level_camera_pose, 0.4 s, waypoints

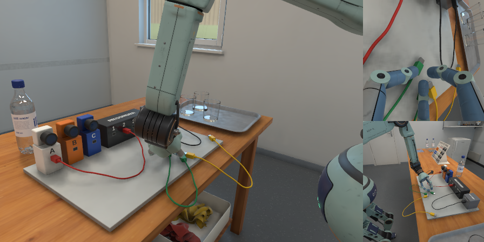R -22 335 671, 8 60 80, 89 -41 21, 17, tips 0 -18 145, 13 8 144, -14 8 144. Base. Camera 389, 2 34 94, 100 -5 0
R494584418508560580589459521017t500500500i500500500m500500500 B500500500

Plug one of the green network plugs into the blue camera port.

R494589422511560580589459518023t500497502i504503503m496503503
